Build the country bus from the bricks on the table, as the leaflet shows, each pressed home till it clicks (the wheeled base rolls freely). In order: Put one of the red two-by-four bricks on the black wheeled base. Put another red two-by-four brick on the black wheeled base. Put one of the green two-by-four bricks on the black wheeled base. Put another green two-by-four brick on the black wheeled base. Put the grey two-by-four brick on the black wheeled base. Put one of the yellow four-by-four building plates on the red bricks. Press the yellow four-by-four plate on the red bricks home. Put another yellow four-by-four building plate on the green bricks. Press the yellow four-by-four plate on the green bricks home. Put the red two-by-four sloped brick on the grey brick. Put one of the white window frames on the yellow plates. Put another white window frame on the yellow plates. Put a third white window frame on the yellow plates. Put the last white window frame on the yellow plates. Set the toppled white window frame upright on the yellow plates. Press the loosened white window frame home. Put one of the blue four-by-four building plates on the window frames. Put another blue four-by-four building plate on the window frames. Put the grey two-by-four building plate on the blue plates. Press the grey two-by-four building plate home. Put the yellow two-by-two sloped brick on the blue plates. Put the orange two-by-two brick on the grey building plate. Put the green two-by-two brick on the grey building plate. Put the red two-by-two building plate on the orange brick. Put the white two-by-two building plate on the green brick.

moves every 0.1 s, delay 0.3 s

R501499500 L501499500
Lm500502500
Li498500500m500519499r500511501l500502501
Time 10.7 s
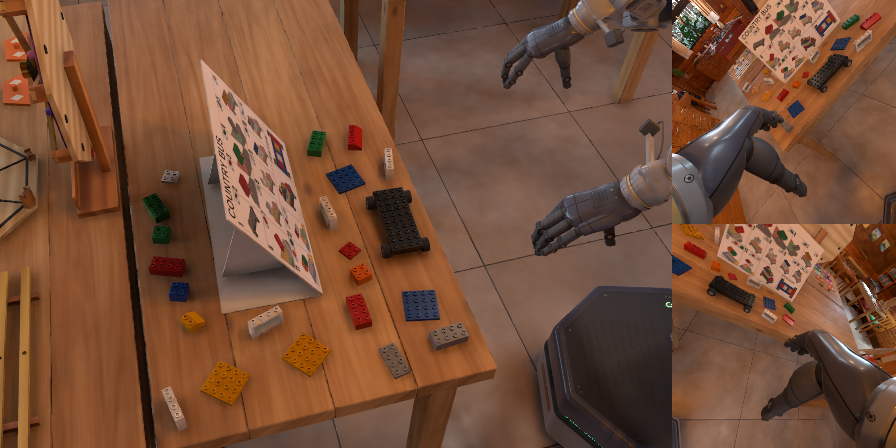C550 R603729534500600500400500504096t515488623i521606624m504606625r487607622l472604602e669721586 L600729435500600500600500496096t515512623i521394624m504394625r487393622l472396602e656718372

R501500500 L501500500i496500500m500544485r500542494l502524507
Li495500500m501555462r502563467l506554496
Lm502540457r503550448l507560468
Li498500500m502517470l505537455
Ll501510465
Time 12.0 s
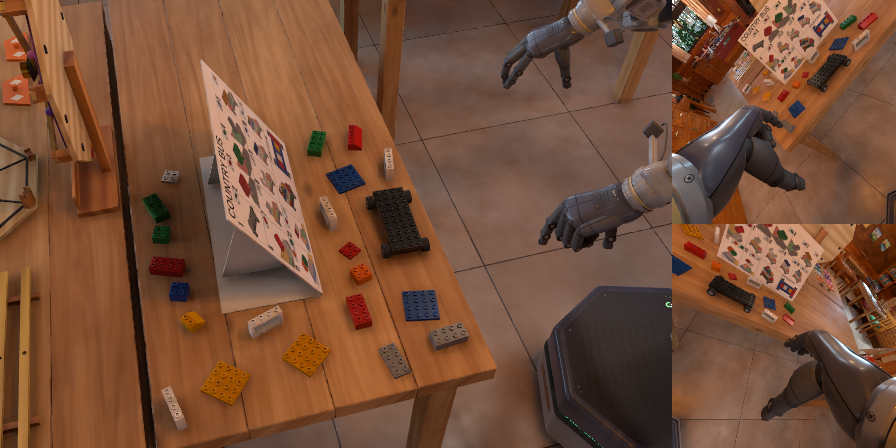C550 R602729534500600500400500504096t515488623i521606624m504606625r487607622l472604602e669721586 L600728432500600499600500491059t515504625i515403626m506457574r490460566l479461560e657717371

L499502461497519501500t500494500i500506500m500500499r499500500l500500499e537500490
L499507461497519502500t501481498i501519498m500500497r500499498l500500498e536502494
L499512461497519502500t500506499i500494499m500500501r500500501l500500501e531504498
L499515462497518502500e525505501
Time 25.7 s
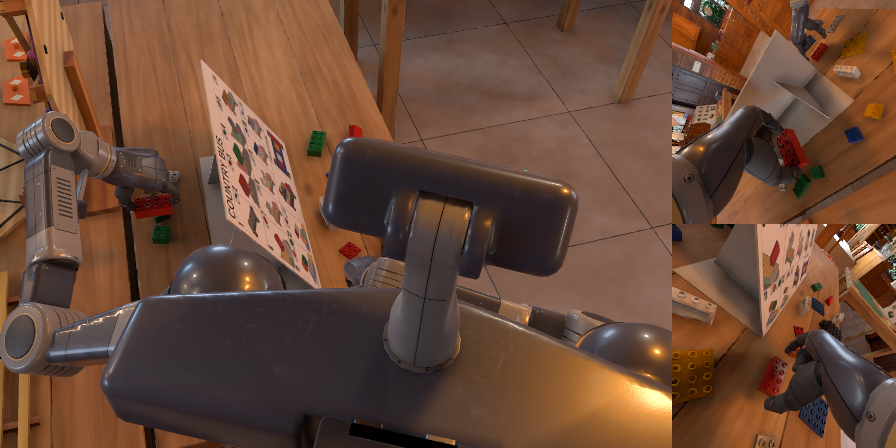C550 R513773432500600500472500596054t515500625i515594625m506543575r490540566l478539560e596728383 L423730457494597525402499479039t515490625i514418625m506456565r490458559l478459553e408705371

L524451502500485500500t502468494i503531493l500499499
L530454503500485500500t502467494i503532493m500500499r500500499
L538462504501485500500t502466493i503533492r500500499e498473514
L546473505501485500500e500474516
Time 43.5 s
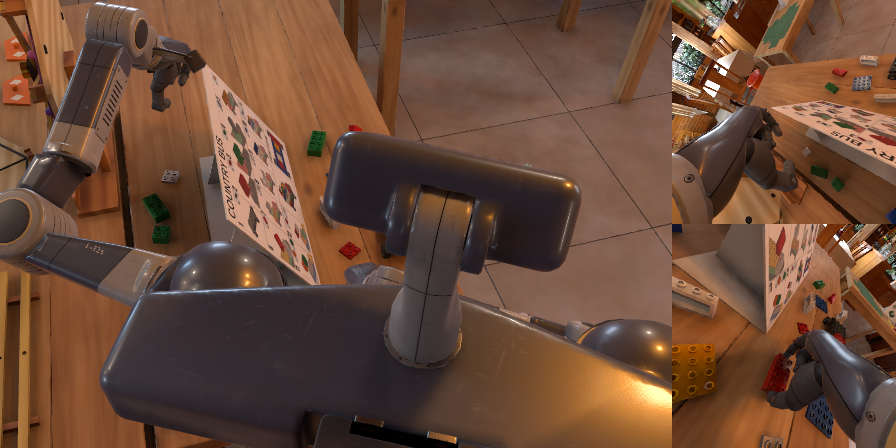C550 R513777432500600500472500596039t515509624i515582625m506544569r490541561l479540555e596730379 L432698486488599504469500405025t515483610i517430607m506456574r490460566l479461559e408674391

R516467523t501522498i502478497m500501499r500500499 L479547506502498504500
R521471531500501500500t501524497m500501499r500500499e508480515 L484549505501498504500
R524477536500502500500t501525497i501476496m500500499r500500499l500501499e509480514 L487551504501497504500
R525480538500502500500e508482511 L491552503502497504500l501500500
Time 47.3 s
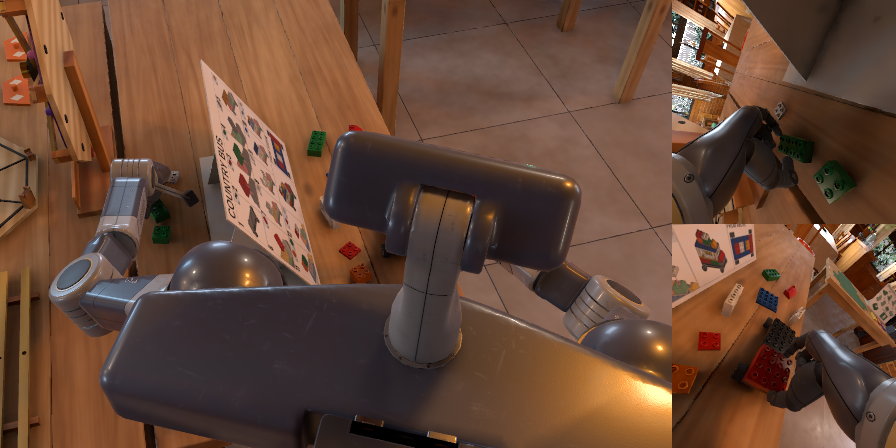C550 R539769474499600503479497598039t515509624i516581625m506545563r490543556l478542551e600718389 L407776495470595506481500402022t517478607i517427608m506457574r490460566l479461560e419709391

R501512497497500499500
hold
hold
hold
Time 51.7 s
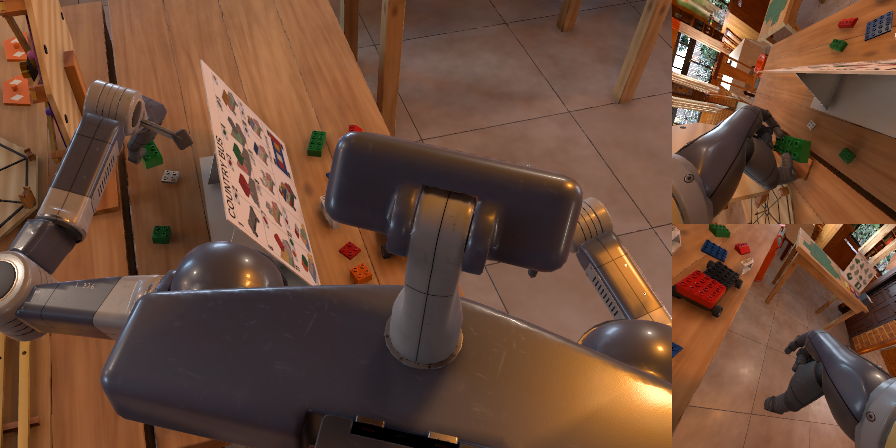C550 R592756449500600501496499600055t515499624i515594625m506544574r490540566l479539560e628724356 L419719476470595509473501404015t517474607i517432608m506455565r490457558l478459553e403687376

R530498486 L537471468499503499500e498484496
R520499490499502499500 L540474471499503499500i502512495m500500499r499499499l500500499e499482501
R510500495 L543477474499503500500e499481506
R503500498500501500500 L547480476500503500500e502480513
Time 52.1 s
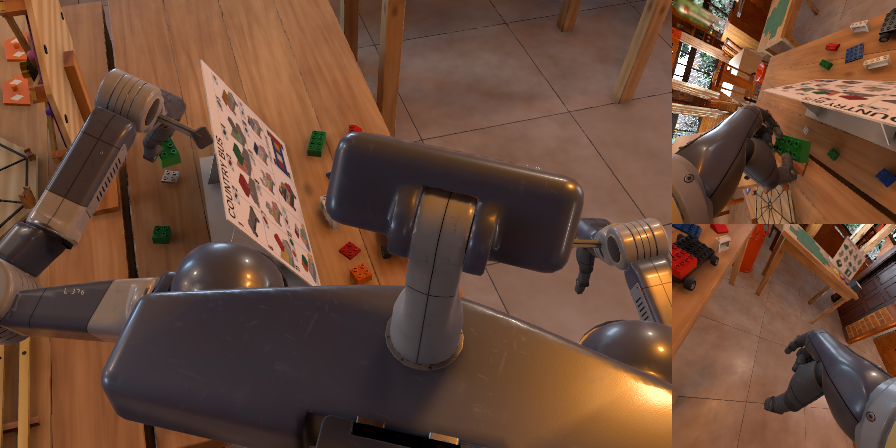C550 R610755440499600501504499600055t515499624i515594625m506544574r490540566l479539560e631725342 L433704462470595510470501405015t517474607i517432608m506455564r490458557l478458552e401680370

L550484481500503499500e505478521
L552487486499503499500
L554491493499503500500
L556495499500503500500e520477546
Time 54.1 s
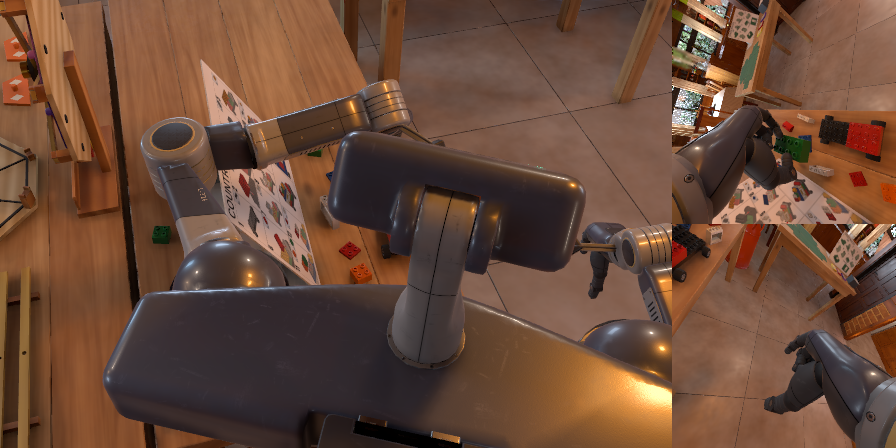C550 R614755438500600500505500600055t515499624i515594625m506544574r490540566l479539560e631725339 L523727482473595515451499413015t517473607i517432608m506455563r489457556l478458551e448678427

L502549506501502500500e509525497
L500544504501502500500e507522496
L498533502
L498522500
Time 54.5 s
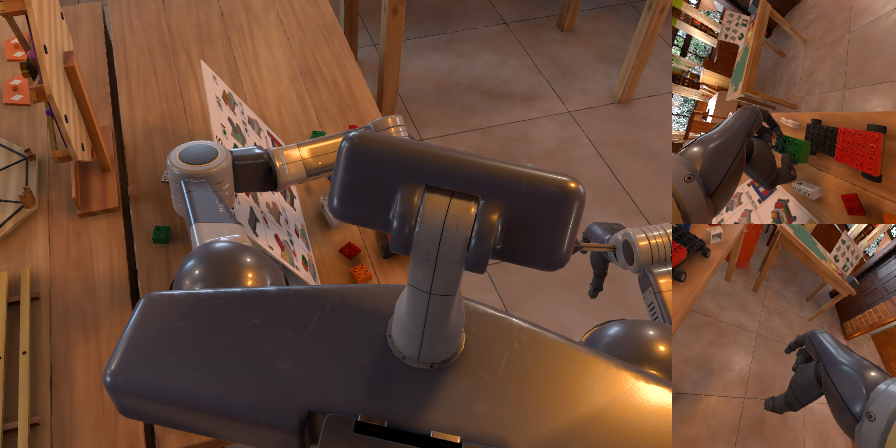C550 R614755438500600500505500600055t515499624i515594625m506544574r490540566l479539560e631725339 L527750488473595516448499415015t516474607i517432608m506455563r489457556l478458551e454688428

L499511499
hold
hold
hold
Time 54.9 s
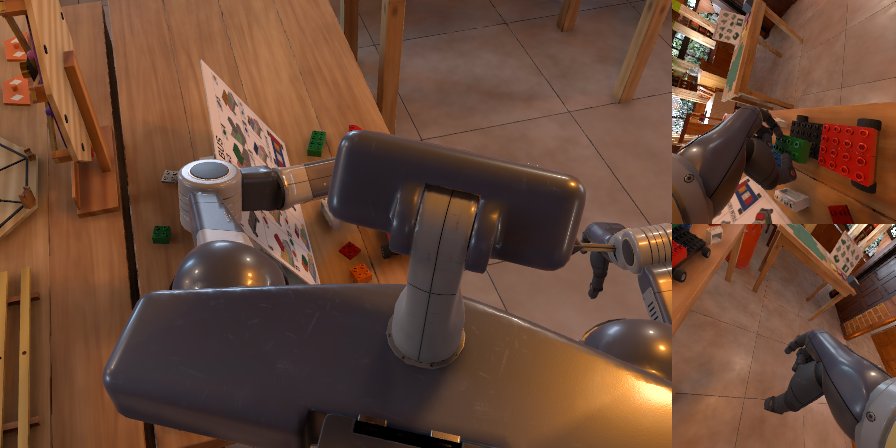C550 R614755438500600500505500600055t515499624i515594625m506544574r490540566l479539560e631725338 L527763489473595516447499416015t516474607i517432608m506455563r489457556l478458551e456696426

hold
hold
R498499500 L498500499
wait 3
L499501498499500495500
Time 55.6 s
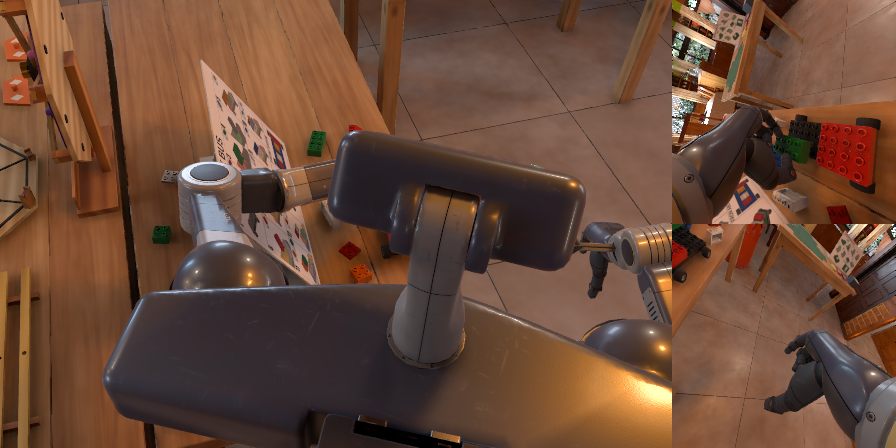C550 R614755438500600500505500600055t515499624i515594625m506544574r490540566l479539560e631725339 L527763489473595517446500416015t516474607i517432608m506455563r489457556l478458551e456697426

L500504497499501492500
L499510497499501494500
L499514498
R500500499 L499512499
L501507499
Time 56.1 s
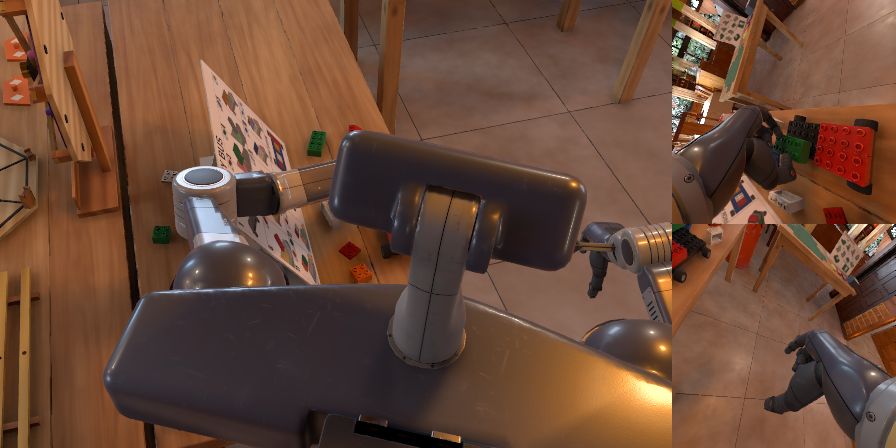C550 R614755438500600500505500600055t515499624i515594625m506544574r490540566l479539560e631725339 L527764489479597516446502416015t516474607i517432608m506455563r489457556l478458551e454699424

L500502498
L499501497
L499502498e501499501
R499499499 L499504499e502500501
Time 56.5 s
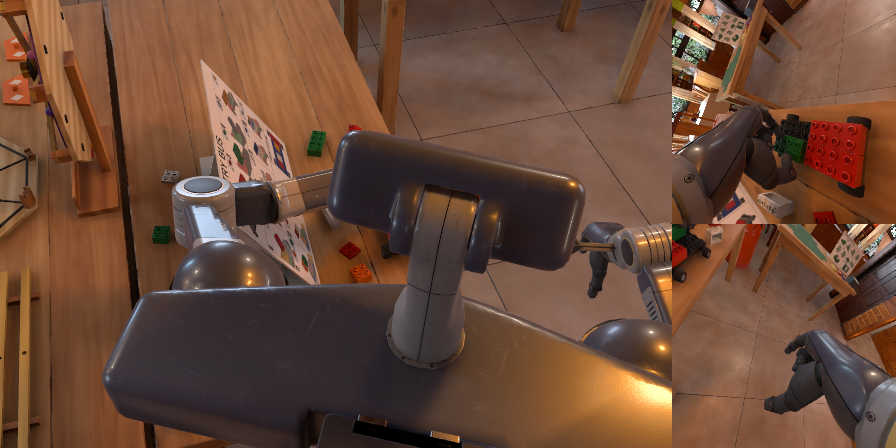C550 R614755438500600500505500600055t515499624i515594625m506544574r490540566l479539560e631725339 L528769488481597515446503416015t516474607i517432608m506455563r489457556l478458551e454702423

L499507500502499499500e501504499
L499511499503500498500
L499514497502500498500
L500516497501500499500
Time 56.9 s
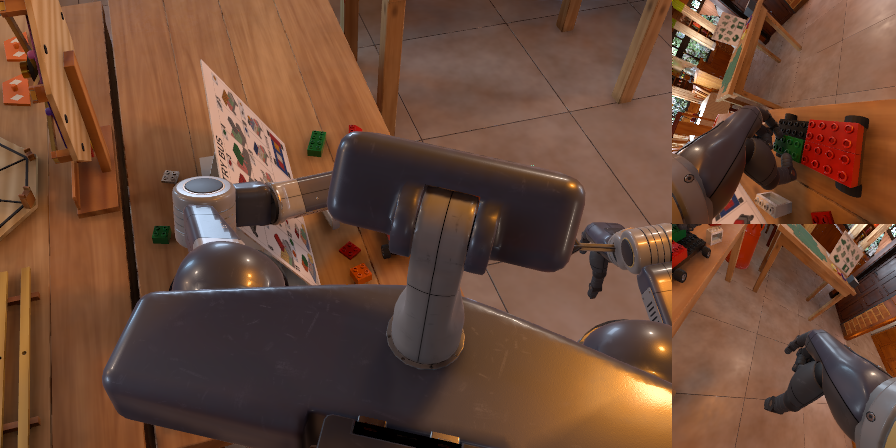C550 R614755438500600500505500600055t515499624i515594625m506544574r490540566l479539560e631725339 L528770488481597516446503416015t516474607i517432608m506455563r489457556l478458551e454702423

L500514499497500502500t502488497i502512495
L500513499493500504500
L500508499
L500502497500501500500
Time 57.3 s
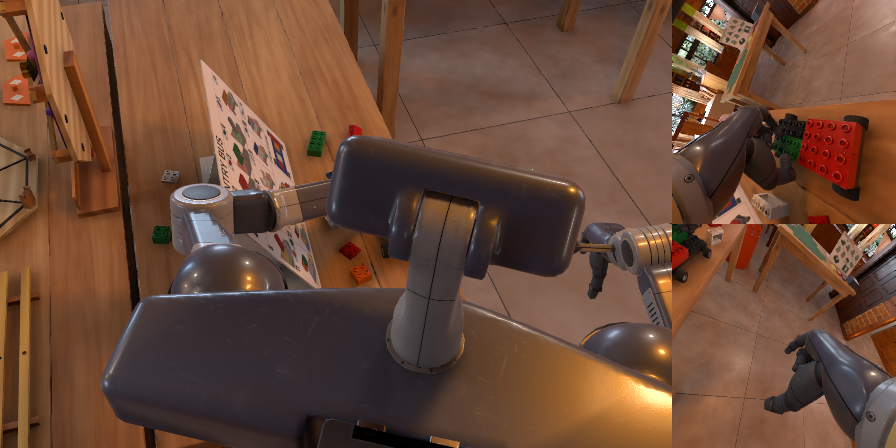C550 R614755438500600500505500600055t515499624i515594625m506544574r490540566l479539560e631725339 L528771488484597520447508416015t515473605i517431608m506455563r489457556l478458551e453704422

hold
L500502497
hold
hold
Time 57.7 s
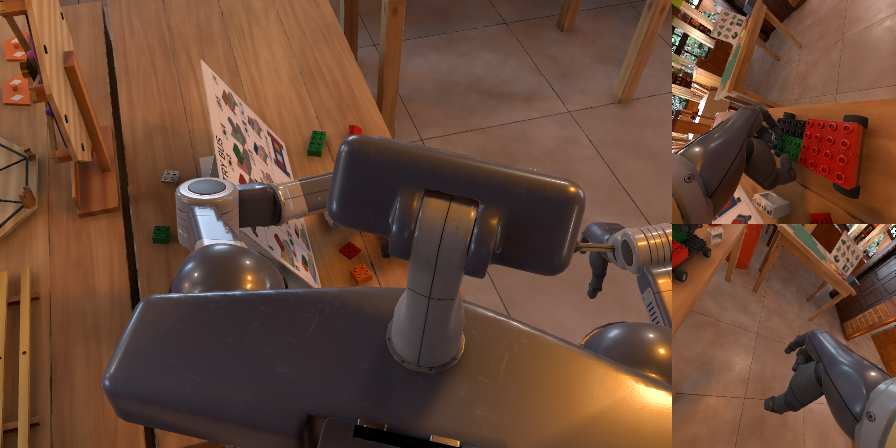C550 R614755438500600500505500600055t515499624i515594625m506544574r490540566l479539560e631726339 L527771488481597515446503416015t516474606i517432607m506455563r489457556l478458551e455702423

hold
hold
Ri500501500
Rt500497500i500504500
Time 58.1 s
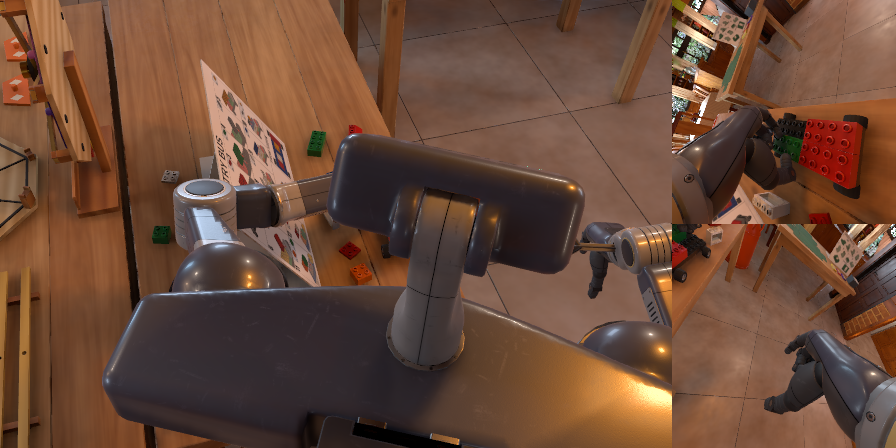C550 R614755438500600500505500600055t515499624i515594625m506544574r490540566l479539560e631726339 L528771488482597516446503416015t516474606i517432607m506455563r489457556l478458551e454702423

Rt500493500i500508500
Rt500490499i500509499
Rt500492499i500507499
hold
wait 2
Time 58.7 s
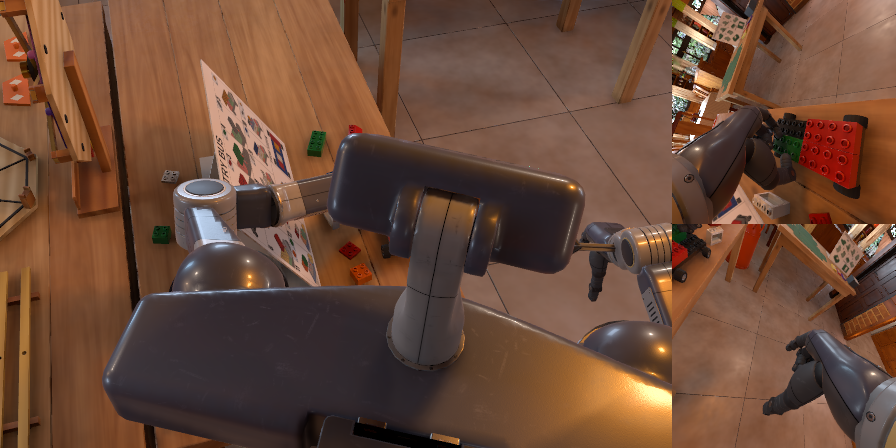C550 R614755438500600500505500600066t515492624i515603625m506544574r490540566l479539560e631726339 L528771488482597516446503416015t516474606i517432607m506455563r489457556l478458551e454702423

hold
R500494506500503501500t500504501i500496501 L500501499t502489497i502511496
R500489515500507503500t500515501i500484501 L500500499t501495499i501505499
R501484524500510504500t500516499i500482497 Lt500501500i500499500
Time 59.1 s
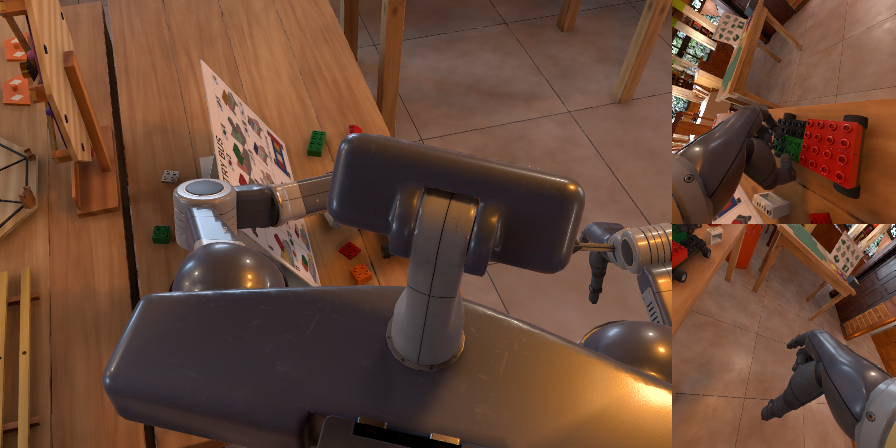C550 R614755438500600500505500600072t515488623i515606623m506544574r490540566l479539560e631726339 L528771488482597516446503416015t516474606i517432607m506455563r489457556l478458551e454702423

R501479530501511504500t500513496i500485492e506484533 L500499499t500502500i500498500
R501475536502512505500t500510490i501487484e505480538 L500497498t499503500i499496500
R501474540502512505500t501511485i501490487e501479541 L499493498t499504500m500500501r500501501l500500501
R501474541502512505500t501510487i501491492e497478542 L498486499t500503500m500501505r500502503l501502504
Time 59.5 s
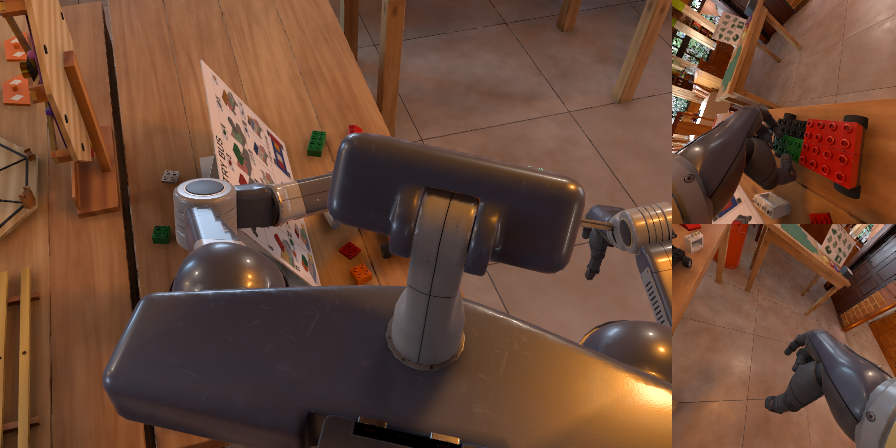C550 R614750446495600500516500599047t515503623i515588622m506544574r490540566l479539560e632723346 L528771488481597516446503416016t516474606i517432608m506455563r489457556l478458551e454702423

R501475541502512504500t501508492i501498498e494478540 L495480498499499499500t501502500i500499500m500502507r500501503l500501503
R501478536502512504500t500503497i500497500e492481535 L486474493498498498500m500501507r500501506l501502505
R501481530503512504500i500499500e492484528 L477470488497497497500m500500506l500500503e473486495
R500486522503511503500t500503499i501496499m500500499r500500499l500500499 L469468484497496496500r500500504l500500503e466485490
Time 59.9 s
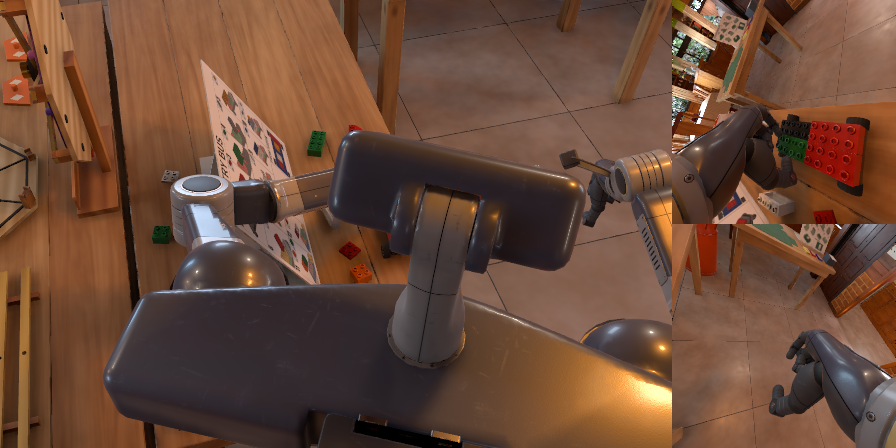C550 R615739464488599504534501594027t516517608i516574608m506544574r490540566l479539560e633714363 L527767488482597515446503416021t515478606i517428608m506456566r490458558l478460553e453701423

R500490514503508502500t500502500i500499500m500500501r499500500l500501500 L464468482497496496500r500500502l501500502
R500495506502504501500t500503500i500496499m500500499r500500499l500500499 L461469481496496495500m500500501r500500502l501500502
Rt500501500i499501500m500500501r500500501l500500501 L461470480496496495500
L461471480496496496500r500501501l500500501e465487475
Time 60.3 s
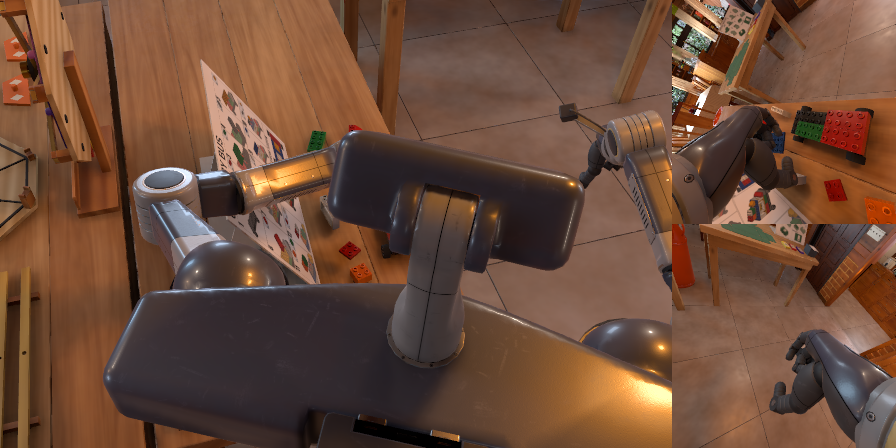C550 R615732477483598510550500587022t516521606i517571607m506544574r490540566l479539559e630706376 L515753482487599510451503413021t516479606i517428608m506457573r490459564l478460558e437694419

R500500499500500500500 L461472480496496496500l500501501e467486473
Ri500501500 L464474482496496495500r500501501e472489473
L469478485497496495500e478493475
Rl500500499 L477484489497497496500e484493481
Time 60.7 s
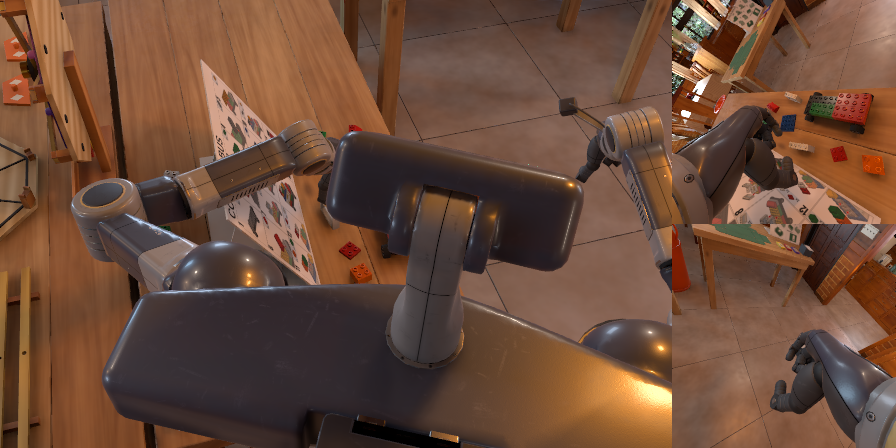C550 R615731478483598511551500586021t516522606i517572607m506544575r490540566l479539560e630706377 L498740473493600505457501410021t516479606i517428608m506457574r490460565l478461559e421689407

L485489492497498497500e491496488
L493494496
hold
hold
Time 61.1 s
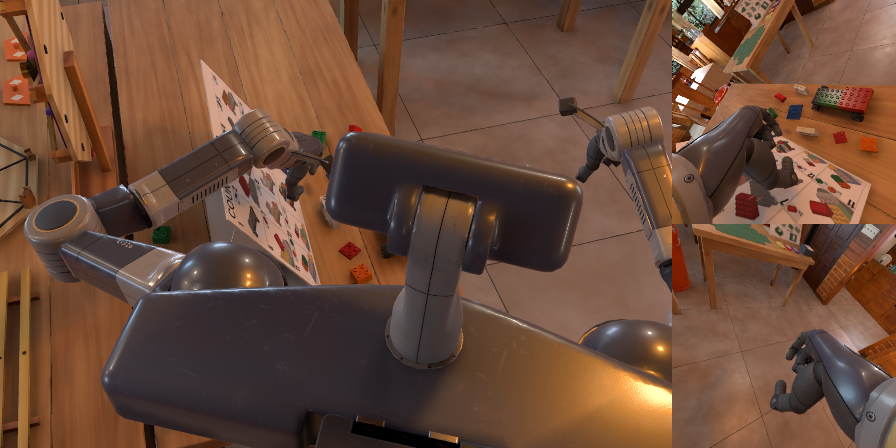C550 R615731478483598510551500586021t516522606i517572607m506544575r490540567l479539560e629706377 L488733468499600501461500408021t516479606i517428608m506457574r490460566l478461560e414687399

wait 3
R500499498
R501499498
hold
L501499498
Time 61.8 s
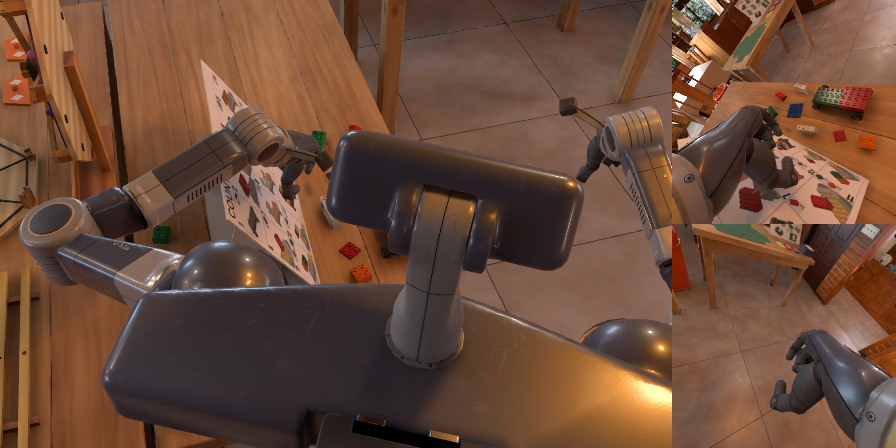C550 R615731478483598510551500586021t516522606i517572607m506544575r490540567l478539559e629706377 L487733468500600500461500408021t516479606i517428608m506457574r490460566l478461560e413686397

hold
hold
B500498501
L500500499 B499492505
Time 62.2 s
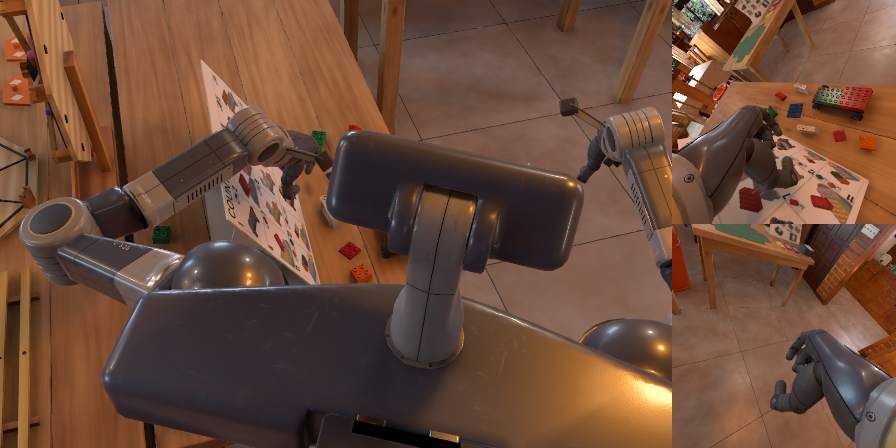C550 R615731478483598510551500586021t516522606i517572607m506544575r490540567l478539559e630706376 L488732468500600500461500408021t516479606i517428608m506457574r490460566l478461560e413686397

B498482510
B497472515
B496463520
B496456525
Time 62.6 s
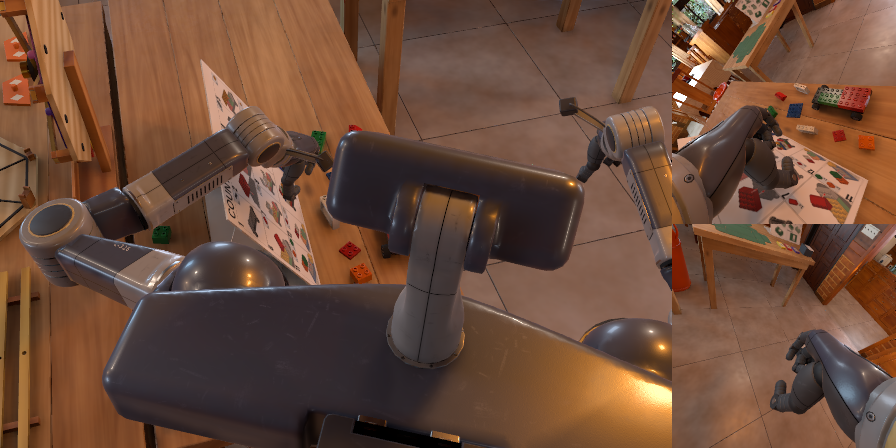C550 R615731478483598510550500586021t516522606i517572607m506544575r490540567l478539559e631706377 L487733467500600500462500408021t516479606i517428608m506457574r490460566l478461560e414687396

B496449529
B495443532
B495438535
B495435537
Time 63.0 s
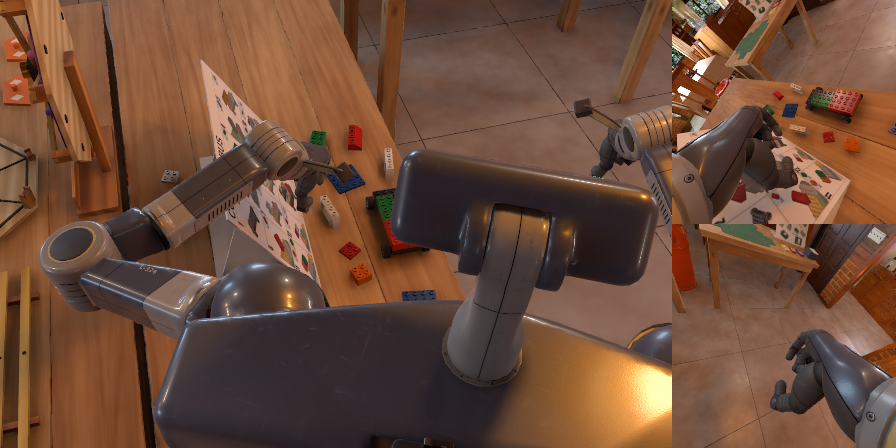C550 R621731478482598509545500589021t516522606i517572607m506544575r490540567l478539559e642706378 L494733460500600500467500406021t516479606i517428608m506457574r490460566l478461560e425686385

B495433538
B494432539
B495432539
B495433537
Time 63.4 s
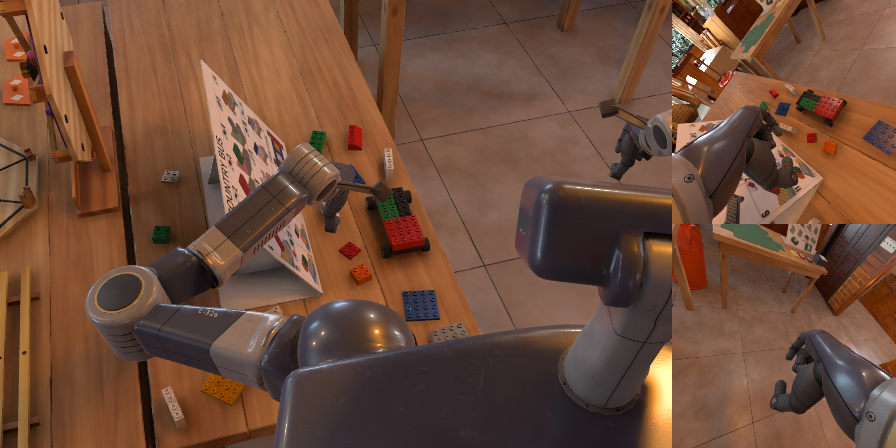C550 R630731481481598507535500594021t516522606i517572607m506544575r490540567l478539559e661706383 L506733449500600500477500403021t516479606i517428608m506457574r490460566l478461560e444687367

B495436535
B495441533
B495447530
B496454526
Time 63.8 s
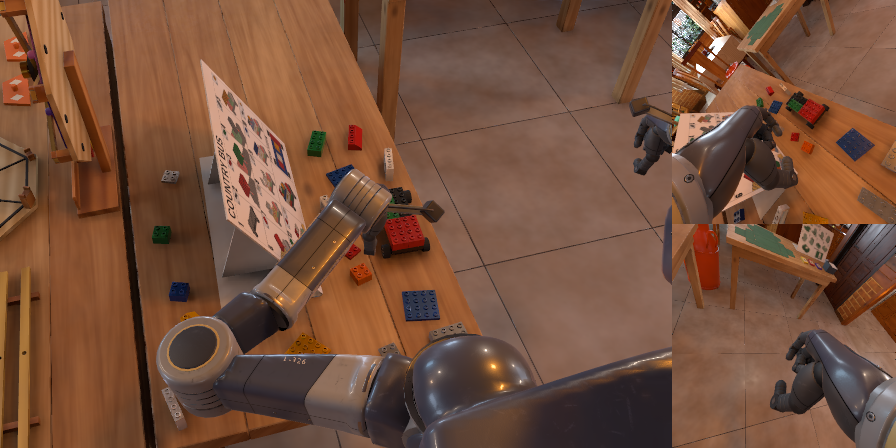C550 R640731484481598505524500597021t516522606i517572607m506544575r490540567l478539559e682706391 L520732438500600500489500401021t516479606i517428608m506457574r490460566l478461560e469687350

B497461522
B497469518
B497478513
B498488507
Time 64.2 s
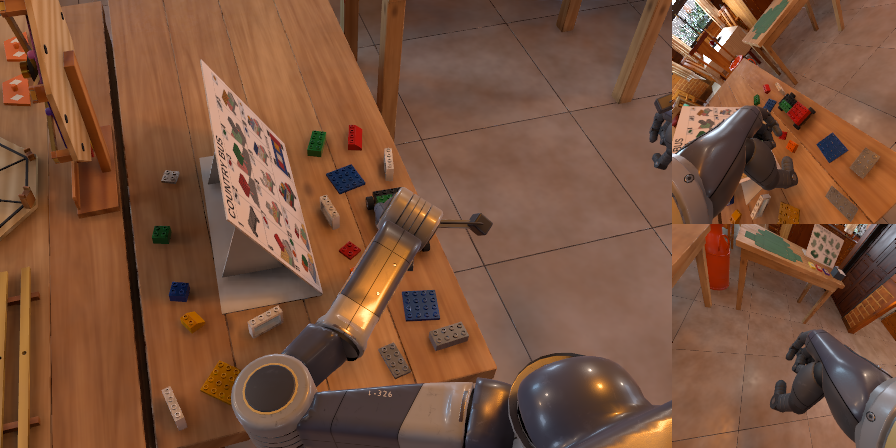C550 R648731487480598503515500599021t516522606i517572607m506544575r490540567l478539559e698706399 L533732431500600500498500400021t516479606i517428608m506457574r490460566l478461560e490687338

B500495504
B504496507
B509491516
B515484526
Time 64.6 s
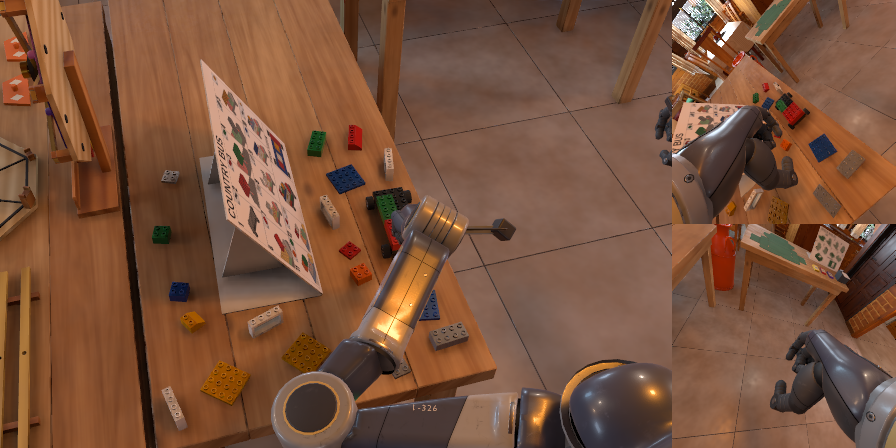C550 R651731489480598502511500599021t516522606i517572607m506544575r490540567l478539559e705706403 L539732428500600500502500400021t516479606i517428608m506457574r490460566l478461560e499687333

B520477536
B525472544
B529468552
B533465560
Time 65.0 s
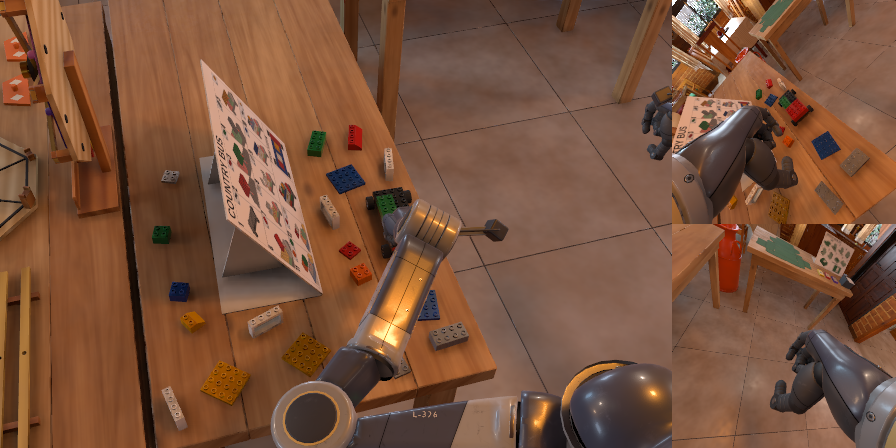C550 R645731494480598502506499600021t516522606i517572607m506544575r490540567l478539559e704706410 L535733427500600500507500400021t516479606i517428608m506457574r490460566l478461560e501687332

B537462567
B541458571
B543456575
B544454578
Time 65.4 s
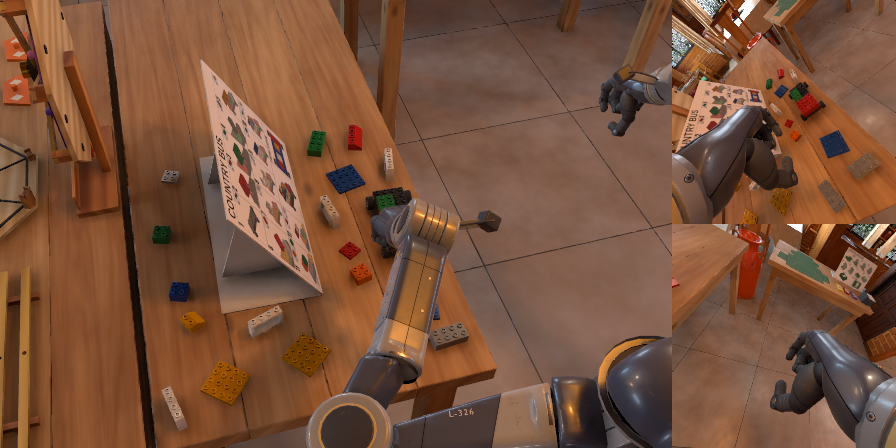C550 R628731510480598498491500600021t516522606i517572607m506544575r490540567l478539559e698706436 L530732427500600500522500402021t516479606i517428608m506457574r490460566l478461560e510687327

B545453580
B546453580
B546454580
B545455578
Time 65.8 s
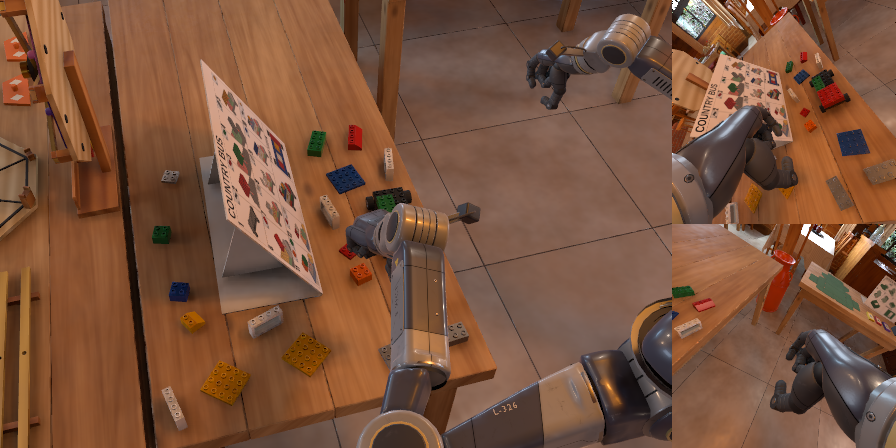C550 R593731529481598493466500594021t516522606i517572607m506544575r490540567l478539559e677706480 L519733425500600500546500411021t516479606i517428608m506457574r490460566l478461560e528687322

B542457575
B540459570
B536462564
B533465558
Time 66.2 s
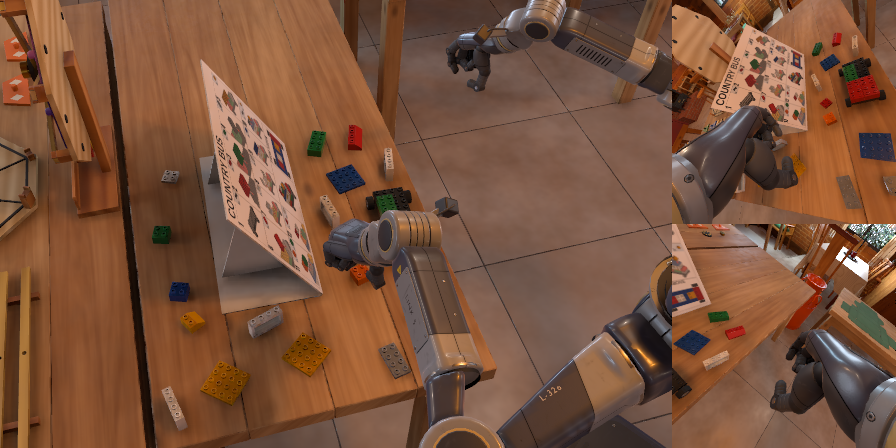C550 R561731538483598489447500585021t516522606i517572607m506544575r490540567l478539559e657706504 L511733420500600500564500423021t516479606i517428608m506457574r490460566l478461560e539687322

B528470551
B524474543
B518479534
L501499498 B513485525
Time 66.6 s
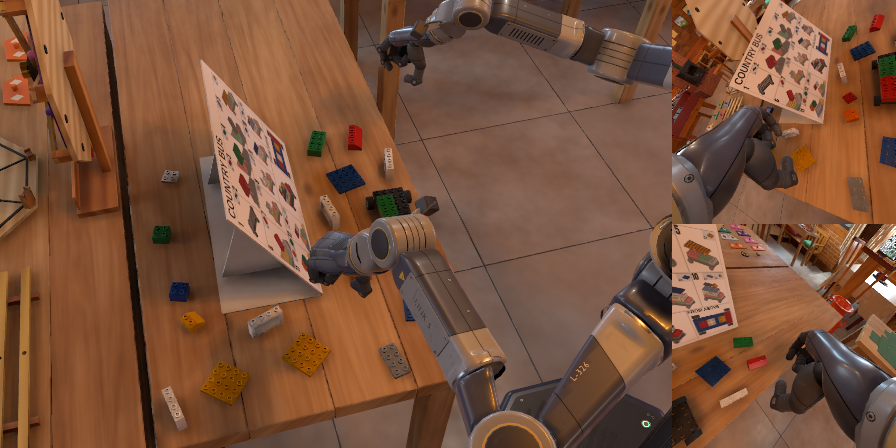C550 R530731540485598486431500572021t516522606i517572607m506544575r490540567l478539559e631706526 L505733415500600500578500437021t516479606i517428608m506457574r490460566l478461560e552687324

B508491515
hold
hold
B500500500
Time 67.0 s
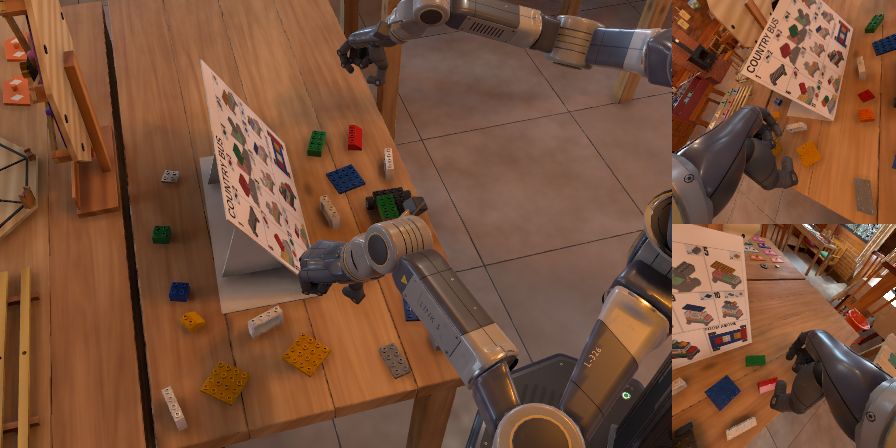C550 R513731539487598485424500564021t516522606i517572607m506544575r490540567l478539559e616706536 L502733411500600500584499446021t516479606i517428608m506457574r490460566l478461560e559687326

R501501499 L501502499
R500509501e498508499 L500508501e498509502
R500517501e498516500 L500516501e498517501
R501522500e499522500 L501522500e499523501
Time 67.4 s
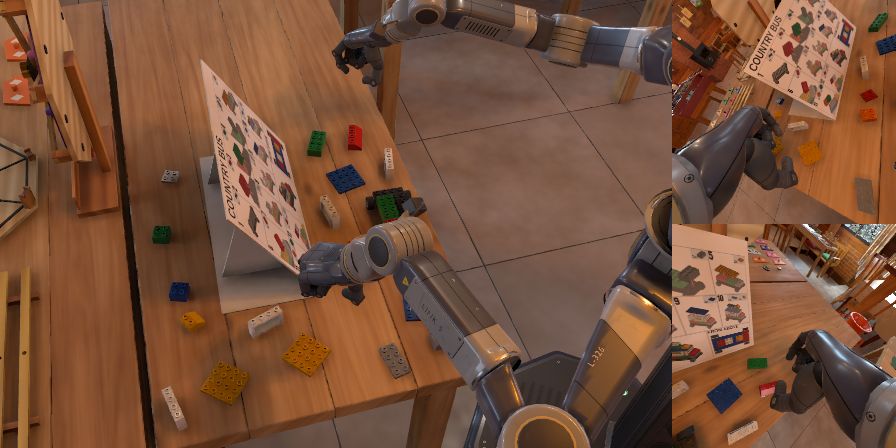C550 R512731538487598485423500564021t516522606i517572607m506544575r490540567l478539559e614706536 L502732410500600500585500447021t516479606i517428608m506457574r490460566l478461560e559687326

R502525500e500524499 L501526500e500525501
R502524500e500523498 L502524500e500524501
R501520499e499520499 L502520500e499520501
R501519499e498519500 L501518500e499519501
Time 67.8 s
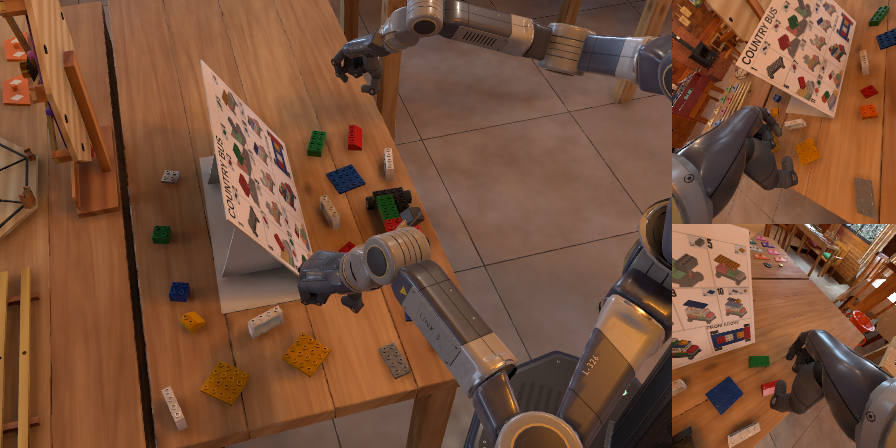C550 R511738538487598485423500564021t516522606i517572607m506544575r490540567l478539559e614712536 L501739411500600500585500447021t516479606i517428608m506457574r490460566l478461560e559693326

R501520500e498520500 L501519500e499521501
R501520500e498520500 L501520500e499521501
R501516500e498519500 L501517500e499519501
R501509500e498513500 L501510499e498513501
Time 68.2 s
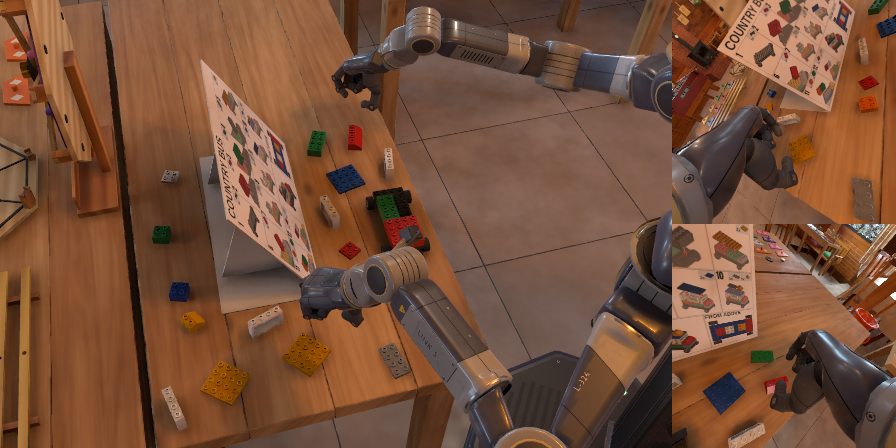C550 R512748538487598485423500564021t516522606i517572607m506544575r490540567l478539559e614722536 L501749411500600500585500447021t516479606i517428608m506457574r490460566l478461560e559703326

L501502500
L501499500
hold
hold
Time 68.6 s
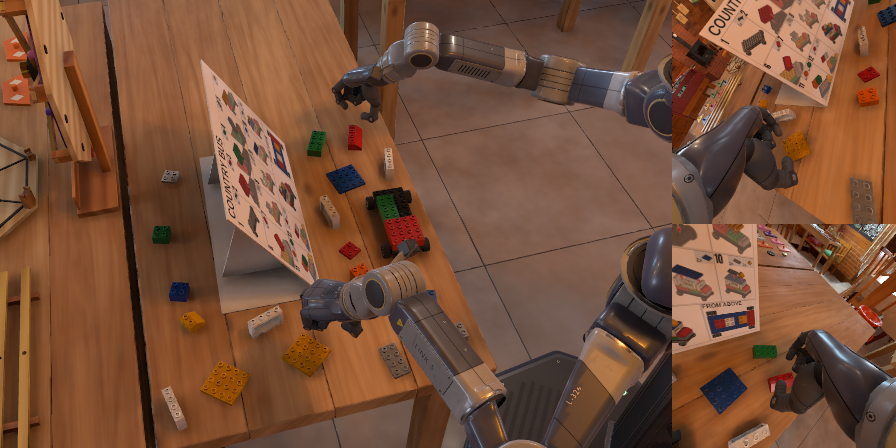C550 R511755538487598485423500564021t516522606i517572607m506544575r490540567l478539559e614730536 L501757411500600500585500447021t516479606i517428608m506457574r490460566l478461560e559710326

R501501500
R498502501500501500500
R491503503499504501500
R482505505498506502500
